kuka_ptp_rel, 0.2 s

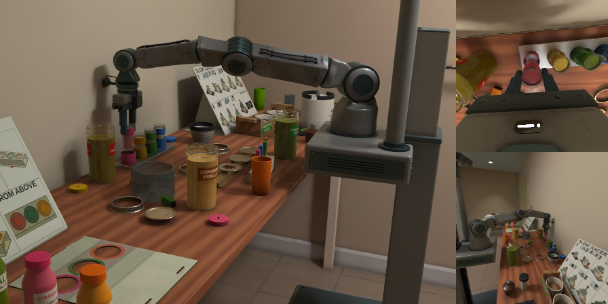R joints -25 75 -34 29 33 80 11, 754 213 126, 1 0 -100, -3 -100 0, 41. Torso joints 556. Base. Camera -125 1772 569, 31 -91 -28, -94 -33 3

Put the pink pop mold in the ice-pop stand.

PTP_REL {A1 -0.04, A2 0.15, A3 0.04, A4 0.14, A5 0.01, A6 -0.27, A7 -0.03}
GRIP(37.4)
